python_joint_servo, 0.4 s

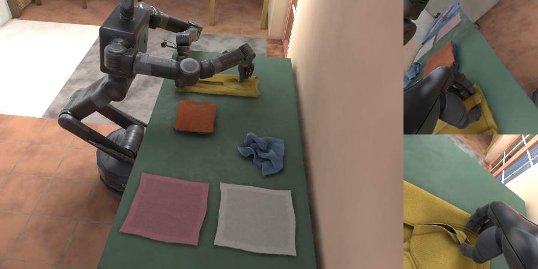R joints 90 3 -74 44 97 -72 -48, 618 52 832, -1 -7 -100, 8 99 -7, 30, tips 15 24 124, 21 69 125, 4 69 125, -12 68 122, -28 71 109. L joints 67 31 -70 133 65 -66 9, 298 -38 827, 1 -11 -99, -7 99 -11, 30, tips 15 -24 124, 21 -69 125, 4 -69 125, -12 -69 122, -28 -71 109. Torso joints 189. Base. Camera 600 -1527 1878, -9 73 -68, 99 14 2
right.servo_j([1.577, 0.047, -1.296, 0.776, 1.695, -1.250, -0.844])
right.gripper.move(0.030)
right.move_thumb(0.015, 0.024, 0.124)
right.move_index(0.021, 0.069, 0.125)
right.move_middle(0.004, 0.069, 0.125)
right.move_ring(-0.012, 0.068, 0.122)
right.move_little(-0.028, 0.071, 0.109)
left.servo_j([1.177, 0.542, -1.226, 2.329, 1.135, -1.158, 0.148])
left.gripper.move(0.030)
left.move_thumb(0.015, -0.024, 0.124)
left.move_index(0.021, -0.069, 0.125)
left.move_middle(0.004, -0.069, 0.125)
left.move_ring(-0.012, -0.069, 0.122)
left.move_little(-0.028, -0.071, 0.109)
torso.move(0.189)
base.move(0.000, 0.000, 0.000)

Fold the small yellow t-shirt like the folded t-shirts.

right.servo_j([1.557, 0.053, -1.277, 0.814, 1.690, -1.197, -0.803])
right.gripper.move(0.028)
right.move_thumb(0.015, 0.025, 0.125)
right.move_ring(-0.012, 0.069, 0.122)
right.move_little(-0.027, 0.071, 0.109)
left.servo_j([1.224, 0.540, -1.233, 2.329, 1.184, -1.238, 0.166])
left.gripper.move(0.028)
left.move_middle(0.004, -0.068, 0.125)
left.move_ring(-0.013, -0.069, 0.121)
left.move_little(-0.028, -0.070, 0.109)
